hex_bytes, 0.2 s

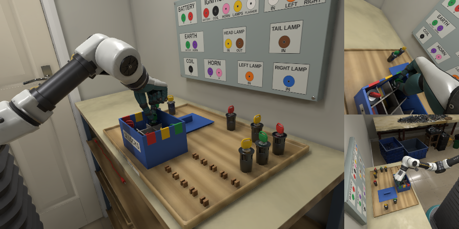R -82 214 588, 7 99 15, 33 -17 93, 1, tips 15 36 124, 16 58 126, 6 45 63, -10 42 56, -22 42 51. Base. Camera 1163, -4 35 93, 99 11 0

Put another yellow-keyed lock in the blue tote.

80287770E800800800F1E8017EC8007FA8227F98007EB83C8078008267F97F282A800800800
